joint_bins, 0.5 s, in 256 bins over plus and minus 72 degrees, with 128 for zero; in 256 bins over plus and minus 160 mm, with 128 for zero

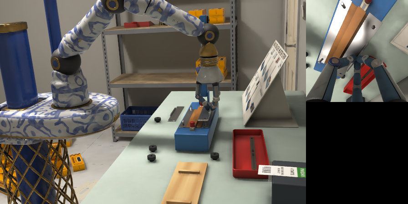R joints 19 46 30 82 -24 59 12, 604 -1 979, 1 1 -100, 100 5 1, 0, tips 0 -9 146, 4 5 145, -7 5 144. Torso joints 594. Base. Camera 763 -1236 1367, -28 92 -28, 96 27 -7

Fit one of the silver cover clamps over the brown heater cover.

127 130 127 127 128 129 128 29 128 128 128 128 128 128 128 128 128 128 128 128 128
